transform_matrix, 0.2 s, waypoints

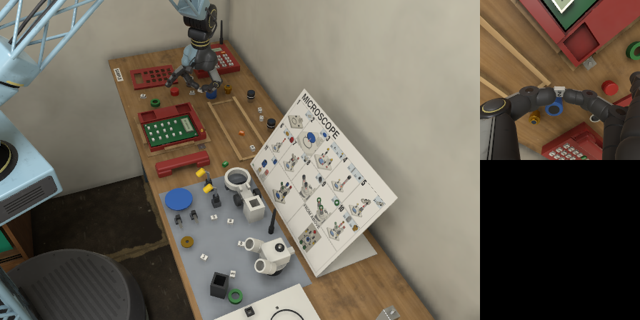R 771 80 80, 0 3 -100, -39 92 3, 10, tips 0 -18 158, 30 111 168, 0 15 160, -30 116 164. Base. Camera 21 -802 933, 51 46 -72, 70 -71 5
matrix: -0.920 -0.391 -0.004 0.771 -0.391 0.920 0.031 0.080 -0.008 0.030 -1.000 0.080; gripper: 0.010; thumb: 0.000 -0.018 0.158; index: 0.030 0.111 0.168; middle: 0.000 0.015 0.160; ring: -0.030 0.116 0.164
base: 0.000 0.000 0.000

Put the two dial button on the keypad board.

matrix: -0.986 -0.165 -0.011 0.719 -0.165 0.985 0.041 0.063 0.004 0.042 -0.999 0.081; gripper: 0.000; thumb: 0.000 -0.016 0.157; index: 0.030 0.112 0.167; middle: 0.000 0.012 0.159; ring: -0.030 0.118 0.163
